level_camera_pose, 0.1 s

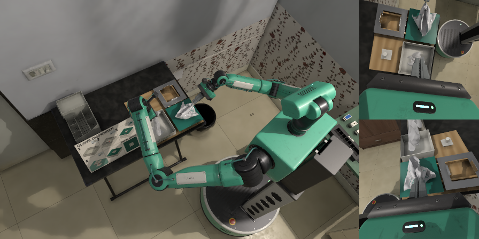R 190 1514 876, -66 63 -40, -51 1 86, 2. L -41 1423 737, 40 88 24, 51 0 -86, 2. Base. Camera 2383, 6 89 44, 100 -6 0
R547878469434563460449501586002 L490856434540588524551500414002 B500500500

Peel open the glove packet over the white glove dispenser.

R547878469434563460449501586003 L490856434540588524551500414004
